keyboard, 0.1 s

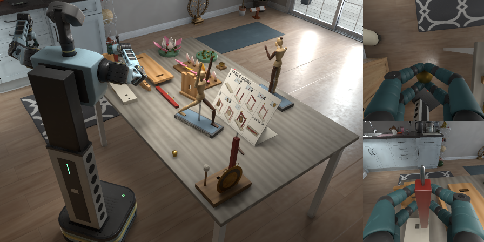R -442 1003 2060, -45 41 79, 87 0 49, 17, tips 19 -17 130, 19 16 130, -19 16 130, -19 -17 130. L -993 994 2032, -8 99 13, 87 0 50, 0, tips 19 8 129, 19 -5 130, -19 -4 129, -19 8 130. Base. Camera 1266, 1 62 79, 100 -1 0

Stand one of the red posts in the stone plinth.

R> x15
